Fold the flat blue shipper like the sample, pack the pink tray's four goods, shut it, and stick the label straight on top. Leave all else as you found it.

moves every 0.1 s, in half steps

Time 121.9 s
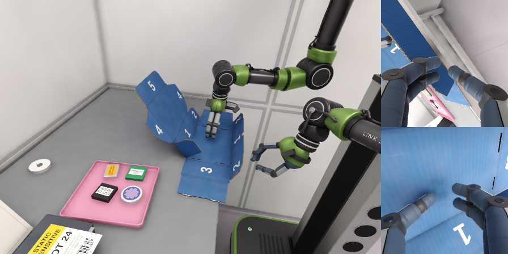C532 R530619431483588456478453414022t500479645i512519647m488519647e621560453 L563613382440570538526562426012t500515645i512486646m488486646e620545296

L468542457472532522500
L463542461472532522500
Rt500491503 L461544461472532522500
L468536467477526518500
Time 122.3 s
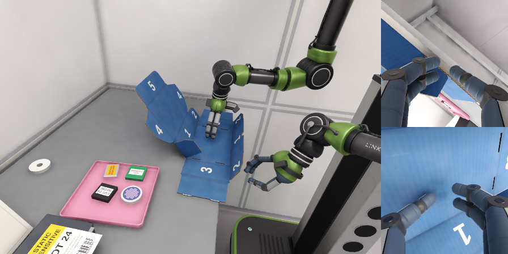C532 R530619431483588456478453414022t500479645i512519647m488519647e621560453 L557620376438569538505552414013t500516645i512486647m488485647e625544296

L479524478485516510500
hold
Rt500491502
hold
hold
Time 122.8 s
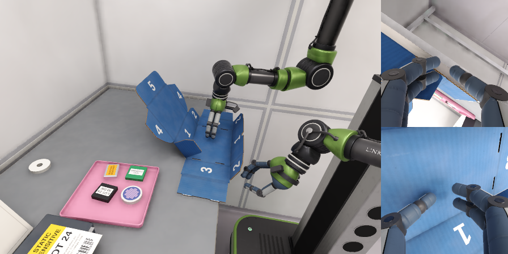C532 R530619431483588456478453414022t500480646i512519647m488519647e621560453 L555622374438569538499548412013t500516645i512486647m488485647e628544298

L474494504500504500500
Rt500492502 L447486508499508498500
L426472514498512490500
L423462523498514484500
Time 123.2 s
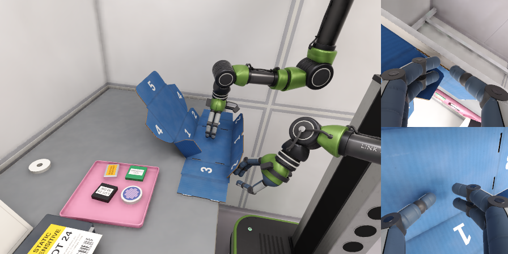C532 R530619431483588456478453414022t500479646i512519647m488519647e621560453 L547620375442571540496547412013t500516645i512486647m488486647e635546306

L430458534499518475500
L438460546501522470500
L451468556501526465500
L460476563501528465500m500498500
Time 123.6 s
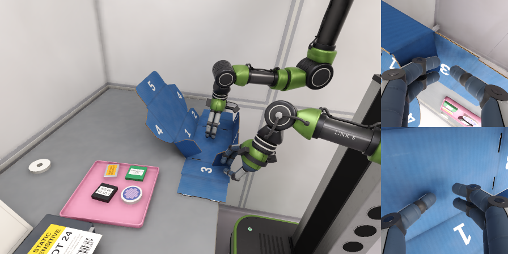C532 R530619431483588456478453414022t500480645i512519647m488519647e621560453 L538614382460579546494548413013t500516645i512486647m488486646e634552323

L470486572498528467500
L479492577496528467500i500498500
L490500583492528469500
L504508582490528469500i500497501
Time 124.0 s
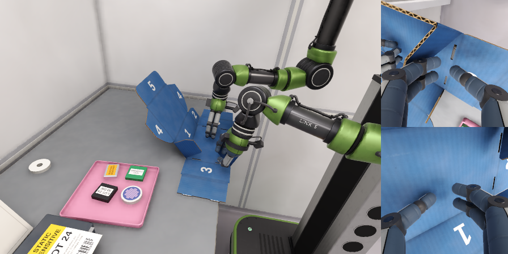C532 R530619431483588456478453414022t500480645i512519647m488519647e621560453 L535613393480585549489548413013t500516645i512487646m488485646e619558333

L525516574487528473500i500497501
L543522561486528475500i500497501
L541518538489520483500
L527510520
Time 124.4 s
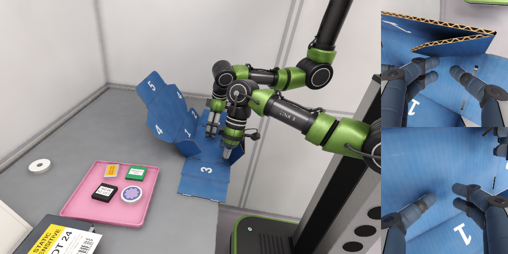C532 R530619431483588456478453414022t500480645i512519647m488519647e621560453 L540617404500590544482544412014t500516645i512485647m488485647e609559339

hold
hold
Rt500492503
Li500499500
L490492487506500498500
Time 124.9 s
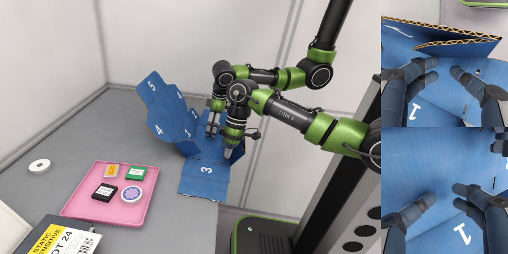C532 R530619431483588456478453414021t500480646i512519647m488519647e621560453 L541617404501590544482543412015t500516645i512484647m488485647e609560339

L470476462511502496500
Rt500491502 L459468432518502491500
L463472409522504489500
L482484393522504489500t500508500i500493500m500493500
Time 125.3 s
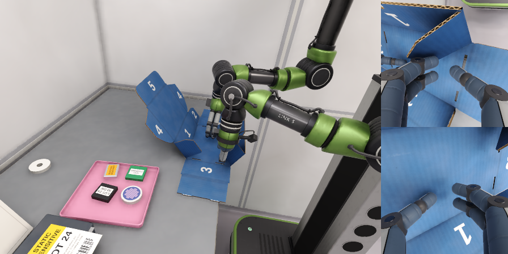C532 R530619431483588456478453414021t500480646i512519647m488519647e621560453 L536613396505586551483551416015t500516645i512484647m488485647e610559340

L503498387520504492500
L524506381520504492500m500494500
L543512378519508493500
Rt500491502 L549518382519508493500
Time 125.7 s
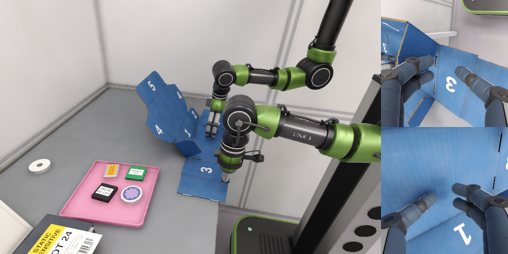C532 R530619431483588456478453414022t500480646i512519647m488519647e621560453 L538613377511578561484562423029t500524645i512477647m488478647e619558341

L545528395517508493500
L530544417514506492500
L509562445510502492500
L485560472505500492500
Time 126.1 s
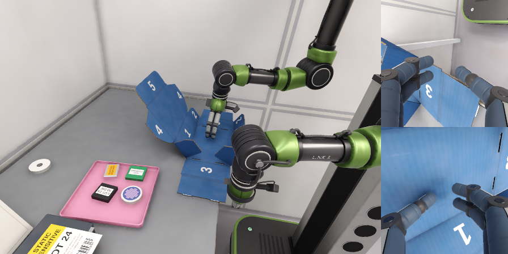C532 R530619431483588456478453414022t500480645i512519647m488519647e621560453 L544619363517572567484570430030t500524645i512477647m488477647e622558346

L460542492
L451508502
L458478508498498501500
L469448514497498503500
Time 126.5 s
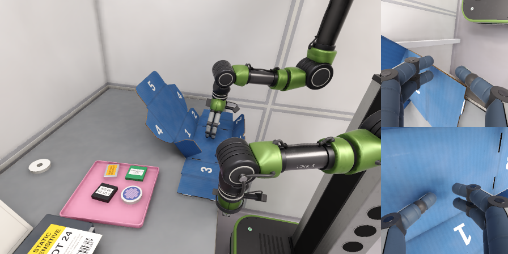C532 R530619431483588456478453414022t500480645i512519647m488519647e621560453 L537623362518571568486571431030t500524645i512477647m488477647e614559345

L476424522496496506500
L474404534495494508500
L471392546495492510500
Rt500491503 L470388561496490512500
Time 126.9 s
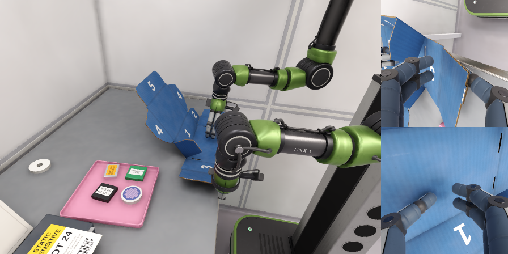C532 R530619431483588456478453414022t500480645i512519647m488519647e621560453 L532610366513573567485568428031t500525646i512477647m488477647e614559344

L477394578499488513500
L487404593501486514500
L496414607504486516500
L505430616506486515500
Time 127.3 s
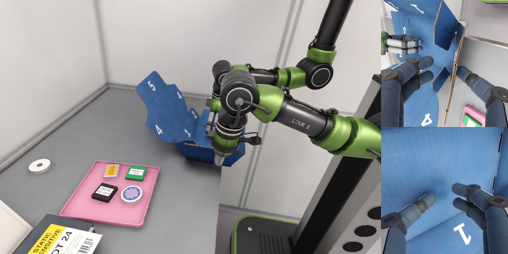C532 R530619431483588456478453414022t500480646i512519647m488519647e621560453 L529593380502575566485566426031t500525646i512477647m488477647e613559342

L511448627506486515500
L509466589505488513500t500498500
Rt500491502 L499482515
L486498443503498503500
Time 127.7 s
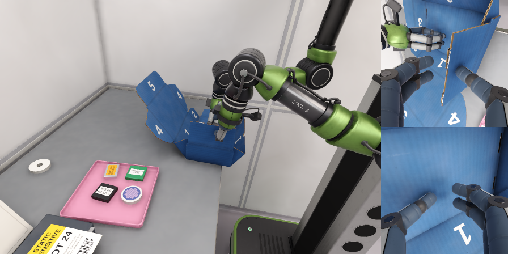C532 R530619431483588456478453414022t500480646i512519647m488519647e621560453 L530587395493573567485566426031t500525646i512477647m488477647e613559340

L480514400501502497500
L478526388500504496500
L478538388
L479544390498500501500
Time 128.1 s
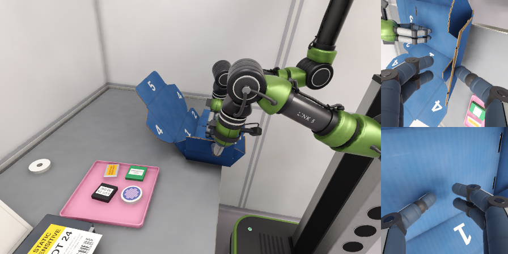C532 R530619431483588456478453414022t500480646i512519647m488519647e621560453 L526590379494573568485567427030t500524646i512477647m488477647e614559342

L477544391500498504500
R505496507498502501500t500500501i500498499m500498499 L478518416498500505500t500494500i500506500m500505500
R506468521496506501500t500511496i500491497m500491497 L480474465494506507500
R503450552492514501500t500521491i500484494m500484494 L490448525488512507500t500495500i500506500m500505500
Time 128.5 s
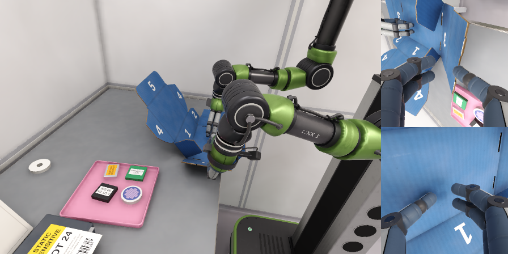C532 R531618432483588455477453415017t500482645i512516646m488516646e622560453 L522593365493573568484567427022t500519646i512480647m488480647e613559345

R501444590486524501500t500526486i500481492m500481492 L503450580485514506500t500499500i500501500m500501500
R499452618481534501500t500515492i500487495m500487495 L515468615484514504500t500494498i500505498m500504499
R498460634478540500500t500486507i500510505m500510505 L519482632486514503500t500498500i500502500m500503500
R498464638478542500500t500485508 L521490638486514501500t500496499i500504499m500503499
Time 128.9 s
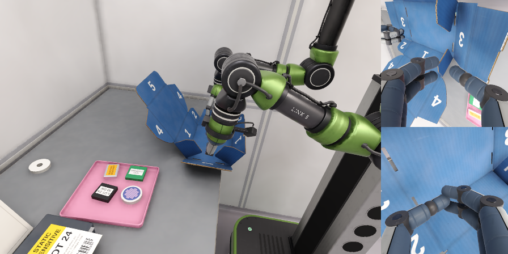C532 R530610448475583451464445425000t500497639i512506643m488506643e623560453 L523587379496578562476559423013t500515645i512485646m488484646e610560343

R496464639478542500500i500509504m500509504 L521494638486512501500t500492497i500507498m500506498
R491470632478542500500 L522504633486512501500t500502500i500500501m500500501
R484478620478542498500 L522522629488510502500i500498501m500499501
R472492603477542496500 L521542621488510502500t500505502
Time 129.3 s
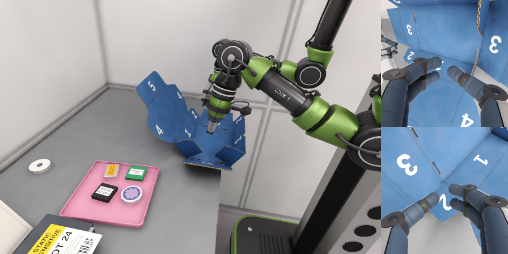C532 R528605468465578448450437440013t500484645i512514646m488514646e618560455 L525587399499583556471553420009t500513644i512487646m488486646e602560344

R456508586477542492500 L519562615488508502500
R444520571477542492500 L517580599491506504500
R439526563477542490500 L514598574493504503500
R438534539479542489500 L509610546
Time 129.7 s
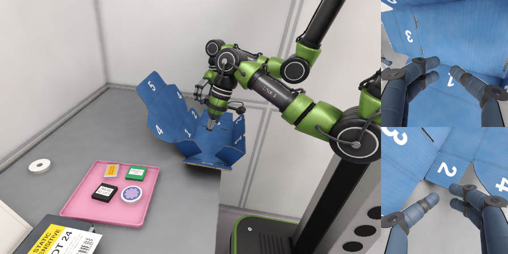C532 R519607483454572447434433466013t500484645i512514646m488514646e607558462 L528600418500587550467547418014t500516645i512485647m488485646e598560349

R440544506480540488500 L506618521
R443556464483538489500 L502606506
R446568429486534491500 L504584499
R458562424488528492500 L503554497
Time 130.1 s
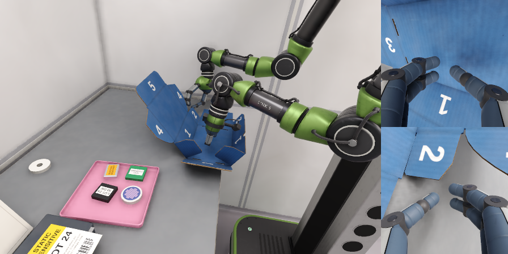C532 R509616481448569450425435488013t500484645i512514646m488514646e601557465 L529617422500587549466546418014t500516645i512485647m488485646e597560349

R474540446 L503530497
hold
Lt500503501
hold
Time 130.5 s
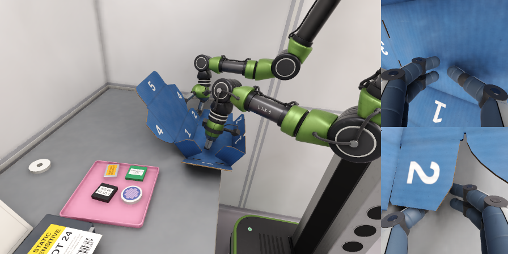C532 R506620474446569452423436496012t500485645i512514646m488514646e599556464 L528620421500587549466546418010t500512644i512485647m488485646e597559349

Rt500498501 Lt500506502
R506500500 Lt500506503
R529492497t500497501 Lt500507503
R558482495 Lt500508504
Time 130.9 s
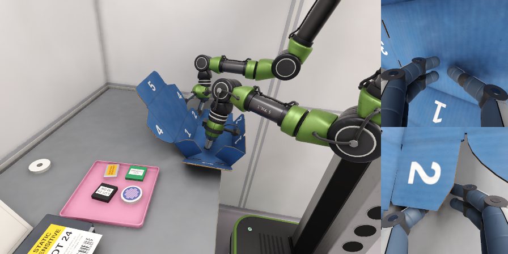C532 R507620474446569452423436496012t500485645i512514646m488514646e600557463 L528620421500587549466546418010t500512644i512485647m488485646e597559349

R582474490t500496501 Lt500509504
R591472486503498501500t500498501 Lt500510504
R591476480507492502500 Lt500510504
R584480474513486501500t500501500 Lt500511504
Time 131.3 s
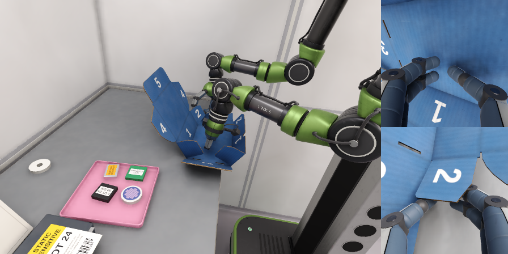C532 R520616473446570453423436494016t500482646i512515647m488514646e613559458 L529620421500587549466546418011t500513645i512485647m488485646e597560349

R569484469520476503500
R555488464526470505500 Lt500511503
R540492461529466508500 Lt500512503
R531494453531464507500
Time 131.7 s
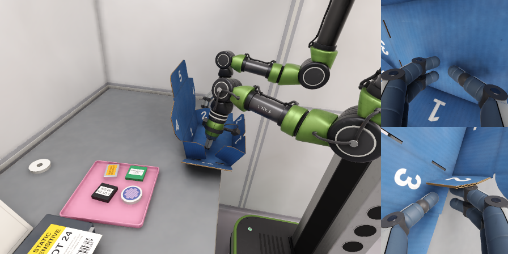C532 R530615467451574454427436475015t500483646i512515647m488514646e623560452 L529620421500587549466546418011t500513645i512485647m488485646e597559349

R522494446531462507500 Lt500513504
R513494439531462507500 Lt500513504
R499496438529460508500 Lt500514504
R489498440528460506500
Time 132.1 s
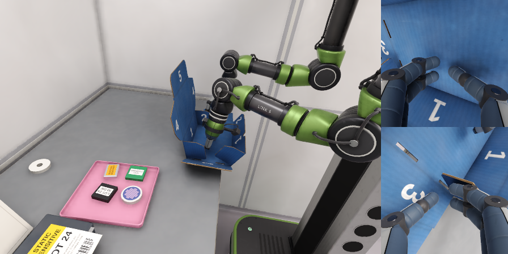C532 R533614459457580458438440450014t500483646i512515647m488514646e629560451 L529620421500587549466546418012t500514645i512485647m488485646e597559349

R477500447526460507500 Lt500514504
R470502450526460505500 Lt500515504
R464504456524458506500
R459508460524458506500m500501500
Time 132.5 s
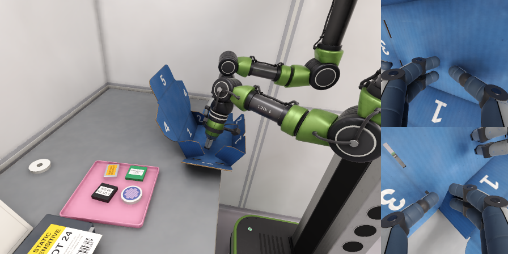C532 R529614450464585461454448429014t500483646i512514646m488514646e627560452 L529620421500587549466546418012t500514645i512485647m488485646e597559349

R453514467522458507500 Lt500516504
R448518471520460507500
R460514479515470505500m500502501 Lt500516505
hold
